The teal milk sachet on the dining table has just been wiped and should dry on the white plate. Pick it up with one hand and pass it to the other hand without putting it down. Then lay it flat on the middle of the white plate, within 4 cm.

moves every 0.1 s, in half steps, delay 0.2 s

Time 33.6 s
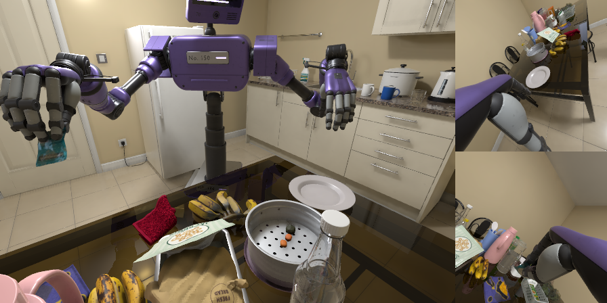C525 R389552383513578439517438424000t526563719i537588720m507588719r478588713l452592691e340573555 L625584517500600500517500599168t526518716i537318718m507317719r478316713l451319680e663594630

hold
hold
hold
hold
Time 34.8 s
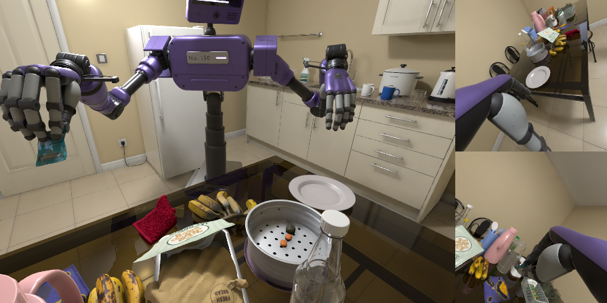C525 R389552383513578439517438424000t527563719i537588720m507588719r478588713l452592691e340573555 L625584517500600500517500599168t526518716i537318718m507317719r478316713l451319680e663594630

R515500510503498495500 L490494493498500507500t500492501i500508501m500508500r500508500l500506503e521474494
R532500516505494490500 L478492481498500513500t500489501i500512501m500512500r500512500l500509505e529464498
R548502524505492488500 L470490473495500518500t500488501i500513500m500512500r500512500l500507504e519474486
R558502527506490486500 L460486468492500523500t500487500i500511500m500512500r500512500l501504502e502498477
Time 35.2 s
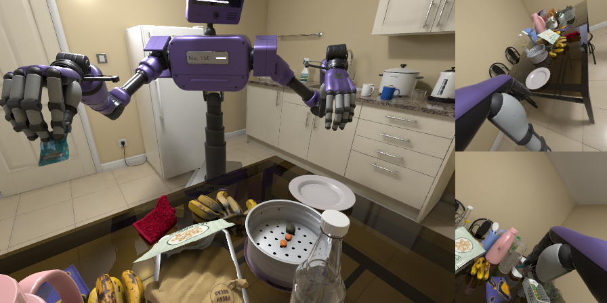C525 R393552385517579441516439423000t527563719i537588720m507588719r478588713l452592691e340574555 L622583514496600500517501599159t526511717i537326720m507324719r478323713l451325683e665591631

R573508535510488483500t500517495i500493498m500498499 L452484462490498530500t500487500i500512500m500512500r500512500l501509504
R580508540511486480500t500519494 L446484455488498532500t500488500i500512500m500512500r500512500l501511504
R587512544512486478500t500520494i499491497 L441486452489498534500t500488500i500511500m500512500r500512500l500511504
R588510546512484476500t500521494m501498499 L440484451487498535500t500488500i500512500m500512500r500512500l500512503
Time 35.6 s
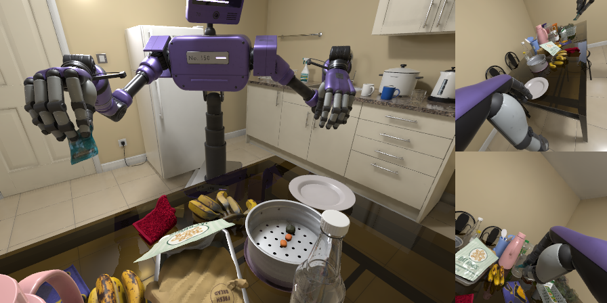C525 R408554392531579447515441421000t527565719i538590720m507587718r478588713l452592691e344577556 L611580506477597496516507598128t527495718i537342719m507340719r478339713l452337689e664593627

R590510547514482475500t500522494i498488496 L438484451486498537500t500489500i500512500m500512500r500512500l499510500
R588510548514482475500e508500498 L441486452486496537500t500490500i500512500m500512500r500512500
R591510549512484476500m500497499e504500499 L439486453486496537500t500490500i500512500m500512500r500512500
R585512551512484476500t500520493e515510500 L436486452486494537500t500490500i500512500m500512500r500512500l499507499
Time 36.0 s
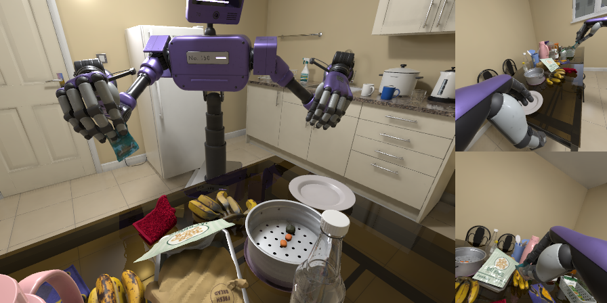C525 R429557402551576459514445417000t528567719i537592721m508587718r478588713l452592691e347582557 L596577494454588492513516598099t527481718i537357719m507355719r478354713l453355692e658600621

R587512550514482475500e508506500 L434488452488494537500t500490500i500512500m500512500r500512500l500511500
R587512550514482475500e512506499 L436490452488496537500t500491500i500510500m500512500r500512500l500512500
R585512551512482476500e523514502 L436488452486496537500t500491500i500505500m500505500r500505500l500504500
R586512554511484474500e515510502 L435488454486494537500t500499500i500501500m499500500r500504500l500505500
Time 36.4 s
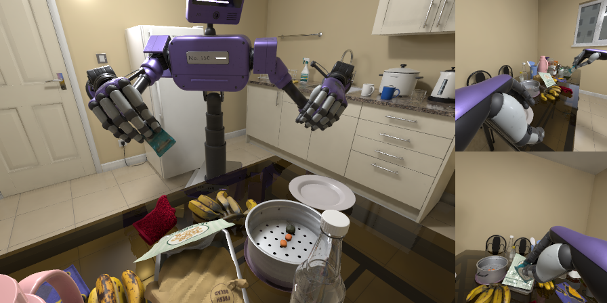C525 R448559413567568471514450414000t527567719i537592721m507587719r478588713l452592691e348585559 L581574483433573487507524597072t527469718i537372719m507371719r478370713l452365691e647610616

R588514554511484474500e513508501 L433492455487494535500t500498500i500503500m500501500l500504500
R584514553512484476500e508504500 L431492455490494536500t500499500i500501500m500503500l500503500
R584516555514482475500e523514500 L429492456490494536500t500495500i500501500l500501500
R584516555512484476500e543528504 L429494456490494536500t500495500i500502500m500501500
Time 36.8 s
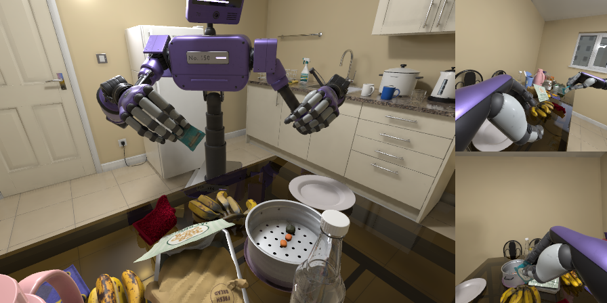C525 R468561424581556485515455412000t527567719i537592721m507587719r478588713l452592691e349589561 L566571472417553482499531595065t527465718i537375719m507373719r478374713l452370691e631622611

R582516556512484476500 L428496458489494534500t500490498i500505499m500502499
R580514554512486476500 L430496460489494534500t500499500i500499500m500501500
R571512551511486480500 L436496466490494532500i500498500m500499500
R563512546510488483500 L442500471494494529500m500499501
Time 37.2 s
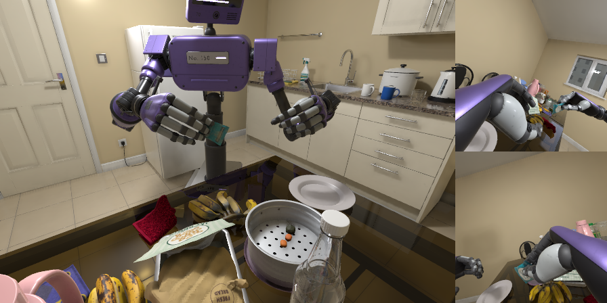C525 R486564436591542499518459410000t527567719i537592721m507587719r478588713l452592691e357596564 L550568462407530479490536593054t527457717i537378719m507376719r478374713l452370691e611632607

R553508539508490483500 L448500477494494524500e404528484
R547508534506492486500 L451500483495496520500e419520486
R537506527505492490500 L461502486496496516500e457510494
R529502523504494493500 L471502492498498513500e492500500
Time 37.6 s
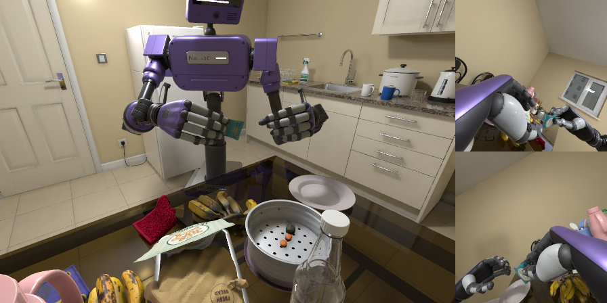C525 R499566445595530508520462410000t527567719i537592721m507587719r478588713l452592691e366603568 L539568457404512476482538591060t526461718i537375719m507375720r478374713l452370691e593638607

R516502514 L485502498e503498497
Le500500492
Rt501519494i499487496
Rt500514496i499490497m500499500 L501498502500498500500
